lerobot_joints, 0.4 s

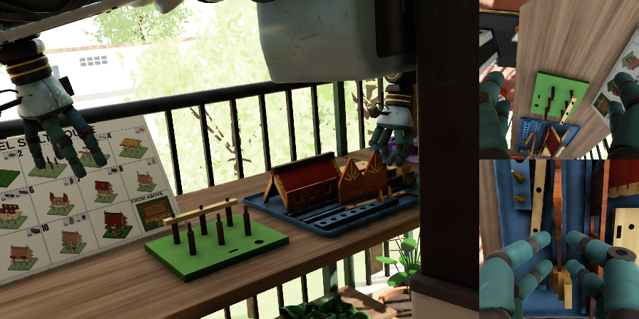R joints 64 98 -105 99 107 -48 -1, 300 -477 91, 5 26 -96, 98 -19 0, 16, tips 18 -16 131, 19 16 131, -19 16 131, -19 -16 131. L joints 47 71 -47 115 88 -88 -137, 423 276 258, 2 -21 -98, 100 7 0, 112, tips 19 66 131, 19 -66 131, -19 -66 131, -19 66 131. Torso joints 799. Base. Camera -298 556 398, 73 -65 -23, -68 -73 -11
{"right_j1.pos": 63.9, "right_j2.pos": 97.7, "right_j3.pos": -105.0, "right_j4.pos": 98.7, "right_j5.pos": 107.2, "right_j6.pos": -47.6, "right_j7.pos": -1.0, "right_grip.pos": 14, "right_thumb_x.pos": 18.4, "right_thumb_y.pos": -16.2, "right_thumb_z.pos": 131.3, "right_index_x.pos": 18.6, "right_index_y.pos": 15.5, "right_index_z.pos": 131.1, "right_middle_x.pos": -18.6, "right_middle_y.pos": 15.6, "right_middle_z.pos": 131.1, "right_ring_x.pos": -18.6, "right_ring_y.pos": -15.6, "right_ring_z.pos": 131.2, "left_j1.pos": 46.7, "left_j2.pos": 71.1, "left_j3.pos": -47.3, "left_j4.pos": 114.9, "left_j5.pos": 87.6, "left_j6.pos": -87.8, "left_j7.pos": -137.3, "left_grip.pos": 100, "left_thumb_x.pos": 18.6, "left_thumb_y.pos": 65.9, "left_thumb_z.pos": 130.8, "left_index_x.pos": 18.6, "left_index_y.pos": -65.9, "left_index_z.pos": 131.0, "left_middle_x.pos": -18.6, "left_middle_y.pos": -65.9, "left_middle_z.pos": 131.0, "left_ring_x.pos": -18.6, "left_ring_y.pos": 65.8, "left_ring_z.pos": 131.0, "t1.pos": 798.9, "forward.pos": 0.0, "left.pos": 0.0, "turn_left.pos": 0.0}

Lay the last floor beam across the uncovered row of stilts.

{"right_j1.pos": 62.2, "right_j2.pos": 93.9, "right_j3.pos": -107.2, "right_j4.pos": 95.1, "right_j5.pos": 109.2, "right_j6.pos": -43.9, "right_j7.pos": -2.8, "right_grip.pos": 14, "right_thumb_x.pos": 18.4, "right_thumb_y.pos": -16.6, "right_thumb_z.pos": 131.3, "right_index_x.pos": 18.6, "right_index_y.pos": 15.2, "right_index_z.pos": 131.3, "right_middle_x.pos": -18.6, "right_middle_y.pos": 15.9, "right_middle_z.pos": 131.2, "right_ring_x.pos": -18.6, "right_ring_y.pos": -15.9, "right_ring_z.pos": 131.3, "left_j1.pos": 46.7, "left_j2.pos": 71.0, "left_j3.pos": -47.3, "left_j4.pos": 114.8, "left_j5.pos": 87.6, "left_j6.pos": -87.8, "left_j7.pos": -137.3, "left_grip.pos": 99, "left_thumb_x.pos": 18.6, "left_thumb_y.pos": 65.9, "left_thumb_z.pos": 130.8, "left_index_x.pos": 18.6, "left_index_y.pos": -66.2, "left_index_z.pos": 131.1, "left_middle_x.pos": -18.6, "left_middle_y.pos": -66.2, "left_middle_z.pos": 131.1, "left_ring_x.pos": -18.6, "left_ring_y.pos": 66.4, "left_ring_z.pos": 130.9, "t1.pos": 798.8, "forward.pos": -0.1, "left.pos": 0.1, "turn_left.pos": 0.0}
